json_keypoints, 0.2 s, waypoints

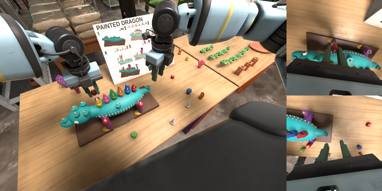R 499 -224 151, -1 0 -100, 46 -89 0, 36. L 544 46 116, 1 -1 -100, 11 -99 1, 20. Base. Camera 197 -29 477, 56 -24 -80, -39 -92 0
{"right": {"points": [499.7, -223.7, 271.1, 486.3, -198.9, 151.2, 511.7, -248.4, 151.1]}, "left": {"points": [542.8, 46.9, 236.1, 545.9, 26.4, 116.2, 541.5, 66.0, 116.0]}, "base": [0.0, 0.0, 0.000]}

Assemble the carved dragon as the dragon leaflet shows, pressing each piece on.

{"right": {"points": [529.7, -275.8, 249.7, 515.2, -251.7, 129.8, 542.0, -300.5, 129.7]}, "left": {"points": [538.8, 46.4, 229.7, 540.2, 35.8, 109.8, 537.8, 55.7, 109.7]}, "base": [0.0, -0.1, 0.000]}
